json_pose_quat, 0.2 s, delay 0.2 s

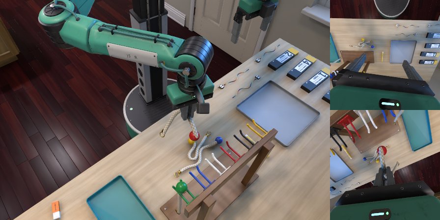R 694 -305 1183, -1 0 -100, -14 -99 0, 10. L 583 -5 1275, 0 0 -100, 0 100 0, 110. Camera 1029 -574 1764, -52 31 -80, 51 86 -1
{"right": {"position": [0.694, -0.305, 1.183], "rotation": [0.000, 0.998, -0.070, -0.004], "gripper": 0.010}, "left": {"position": [0.583, -0.005, 1.275], "rotation": [0.001, 0.001, -1.000, -0.001], "gripper": 0.110}}

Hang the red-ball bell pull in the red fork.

{"right": {"position": [0.746, -0.256, 1.188], "rotation": [0.001, 0.998, 0.060, 0.001], "gripper": 0.000}, "left": {"rotation": [0.000, 0.000, -1.000, 0.000]}}
